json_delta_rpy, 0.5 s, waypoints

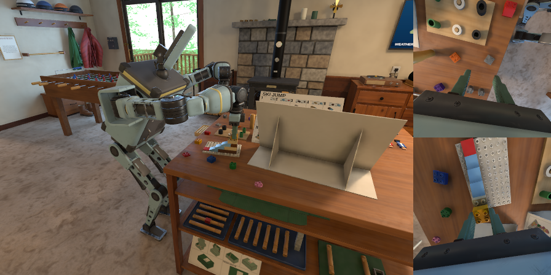R 579 -56 106, 1 1 -100, -17 99 1, 30. L 396 290 148, 0 1 -100, -100 -2 0, 50. Base. Camera 829 -972 540, -36 83 -43, 92 40 0

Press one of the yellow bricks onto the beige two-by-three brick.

{"right": {"position": {"x": 1.0, "y": 5.8, "z": -3.5}, "rotation": {"roll": 0.1, "pitch": 0.5, "yaw": 0.1}, "grip": 0.00}, "left": {"position": {"x": 0.3, "y": 0.1, "z": -0.2}}, "base": {"forward": -0.1, "left": 0.0, "turn_left": 0.0}}
